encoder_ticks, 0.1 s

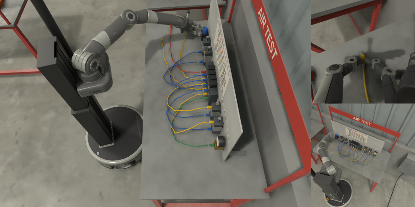R joints -49 88 -51 50 94 45 8, 813 480 23, 44 49 -76, 74 -67 -1, 7, tips 0 -17 175, 30 126 156, 0 13 177, -30 126 156. Torso joints 865. Base. Camera 342 -923 1368, 3 50 -87, 97 -21 -8
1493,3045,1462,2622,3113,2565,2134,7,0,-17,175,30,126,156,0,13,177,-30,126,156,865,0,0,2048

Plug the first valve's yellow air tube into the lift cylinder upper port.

1453,3011,1444,2699,3136,2569,2127,0,0,12,160,30,125,156,0,-30,149,-30,127,155,866,0,0,2048
